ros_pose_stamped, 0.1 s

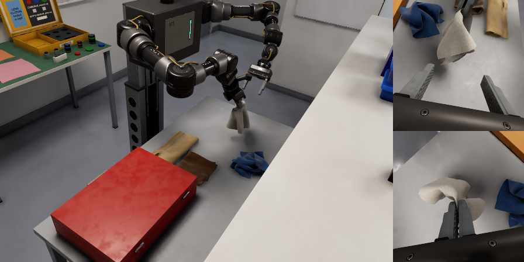R 507 -3 201, 21 44 -87, 90 -43 0, 4. L 487 152 213, 3 -69 -72, -100 -5 0, 78. Base. Camera 1027 -1113 941, -45 66 -60, 80 60 7
right_pose: {position: {x: 0.5071, y: -0.0033, z: 0.2006}, orientation: {x: -0.819, y: -0.516, z: -0.212, w: 0.134}}
right_gripper: {position: 0.0038}
left_pose: {position: {x: 0.4874, y: 0.1523, z: 0.2128}, orientation: {x: 0.673, y: -0.639, z: 0.270, w: 0.258}}
left_gripper: {position: 0.0777}
base: {forward: 0.0000, left: 0.0000, turn_left: 0.000}

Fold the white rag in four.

right_pose: {position: {x: 0.5067, y: -0.0039, z: 0.2004}, orientation: {x: -0.847, y: -0.469, z: -0.219, w: 0.122}}
right_gripper: {position: 0.0013}
left_pose: {position: {x: 0.4845, y: 0.1463, z: 0.2187}, orientation: {x: 0.673, y: -0.641, z: 0.269, w: 0.253}}
left_gripper: {position: 0.0737}
base: {forward: 0.0001, left: 0.0000, turn_left: 0.000}
